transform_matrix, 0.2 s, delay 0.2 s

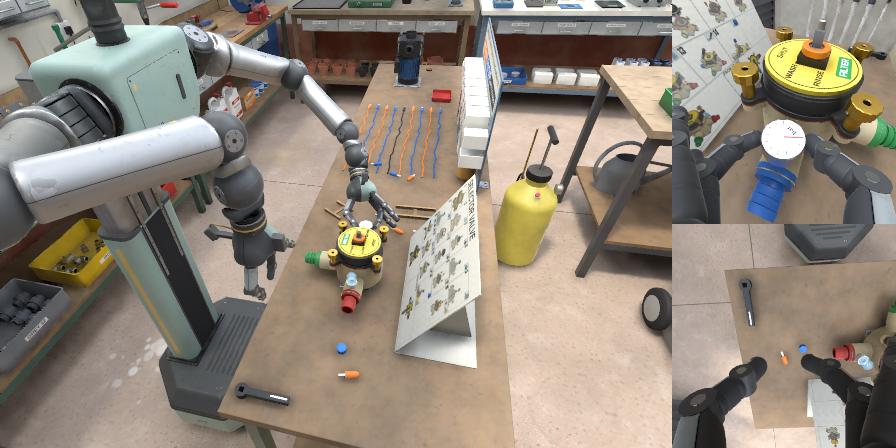R 452 -297 290, 1 0 -100, -1 100 0, 32, tips 0 -26 145, 23 98 133, 0 24 147, -23 103 129. L 581 104 115, 26 -84 -48, -96 -29 0, 36, tips 0 27 144, 23 -91 138, 0 -27 146, -23 -87 141. Base. Camera 723 -735 857, -20 73 -65, 97 23 -5
right matrix: -1.000 -0.011 0.010 0.452 -0.011 1.000 0.001 -0.297 -0.010 0.001 -1.000 0.290; gripper: 0.032; thumb: 0.000 -0.026 0.145; index: 0.023 0.098 0.133; middle: 0.000 0.024 0.147; ring: -0.023 0.103 0.129
left matrix: 0.138 -0.956 0.261 0.581 -0.462 -0.295 -0.837 0.104 0.876 -0.005 -0.482 0.115; gripper: 0.036; thumb: 0.000 0.027 0.144; index: 0.023 -0.091 0.138; middle: 0.000 -0.027 0.146; ring: -0.023 -0.087 0.141
base: 0.000 0.000 0.000

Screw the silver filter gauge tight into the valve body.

right matrix: -1.000 -0.011 0.009 0.453 -0.011 1.000 0.003 -0.298 -0.009 0.003 -1.000 0.289; thumb: 0.000 -0.025 0.145; index: 0.023 0.103 0.129; ring: -0.023 0.102 0.129
left matrix: -0.089 -0.985 -0.150 0.584 -0.486 0.175 -0.856 0.105 0.870 -0.003 -0.494 0.115; gripper: 0.022; thumb: 0.000 0.021 0.143; index: 0.023 -0.086 0.142; middle: 0.000 -0.017 0.144; ring: -0.023 -0.088 0.140
